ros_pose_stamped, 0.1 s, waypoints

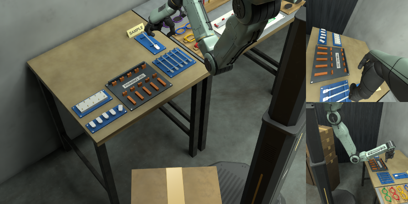R 570 -158 196, -2 -3 -100, 83 56 -3, 35, tips 20 18 139, 21 91 135, 8 53 90, -13 49 80. Base. Camera -288 944 1324, 43 -50 -75, -80 -60 -5
pose: {position: {x: 0.5698, y: -0.1584, z: 0.1959}, orientation: {x: -0.470, y: -0.883, z: 0.017, w: 0.004}}
gripper: {position: 0.0345}
thumb: {thumb_x: 0.0203, thumb_y: 0.0183, thumb_z: 0.1386}
index: {index_x: 0.0212, index_y: 0.0912, index_z: 0.1347}
middle: {middle_x: 0.0078, middle_y: 0.0527, middle_z: 0.0899}
ring: {ring_x: -0.0133, ring_y: 0.0487, ring_z: 0.0800}
base: {forward: 0.0000, left: 0.0000, turn_left: 0.000}

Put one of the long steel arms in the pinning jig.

pose: {position: {x: 0.5705, y: -0.1576, z: 0.1430}, orientation: {x: -0.367, y: -0.930, z: 0.022, w: 0.005}}
gripper: {position: 0.0203}
thumb: {thumb_x: 0.0222, thumb_y: 0.0285, thumb_z: 0.1284}
index: {index_x: 0.0229, index_y: 0.0793, index_z: 0.1304}
middle: {middle_x: 0.0078, middle_y: 0.0527, middle_z: 0.0898}
ring: {ring_x: -0.0130, ring_y: 0.0488, ring_z: 0.0804}
